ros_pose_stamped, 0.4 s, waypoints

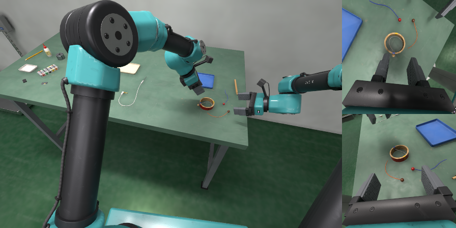R 620 -239 927, 29 87 -39, 95 -32 0, 90. L 649 -48 976, 5 -54 -84, -98 -19 6, 40. Camera 46 9 1497, 64 8 -77, 12 -99 0
right_pose: {position: {x: 0.6205, y: -0.2389, z: 0.9269}, orientation: {x: -0.675, y: -0.487, z: -0.450, w: 0.324}}
right_gripper: {position: 0.0902}
left_pose: {position: {x: 0.6494, y: -0.0475, z: 0.9758}, orientation: {x: 0.747, y: -0.601, z: 0.200, w: 0.204}}
left_gripper: {position: 0.0405}

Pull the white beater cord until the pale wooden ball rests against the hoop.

finished: true
